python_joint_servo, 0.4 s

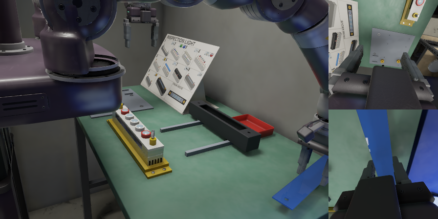R joints 17 72 11 53 0 43 -29, 563 -347 33, 0 0 -100, 20 -98 0, 45. L joints 12 -2 30 116 0 37 -102, 344 247 264, 0 0 -100, -100 -1 0, 94. Torso joints 833. Base. Camera -18 -623 405, 44 81 -39, 89 -46 5
right.servo_j([0.305, 1.264, 0.198, 0.924, -0.001, 0.750, -0.508])
right.gripper.move(0.045)
left.servo_j([0.211, -0.039, 0.519, 2.019, 0.006, 0.644, -1.774])
left.gripper.move(0.094)
torso.move(0.833)
base.move(0.000, 0.000, 0.000)

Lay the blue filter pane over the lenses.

right.servo_j([0.294, 1.050, 0.204, 1.058, 0.002, 0.834, -0.710])
right.gripper.move(0.035)
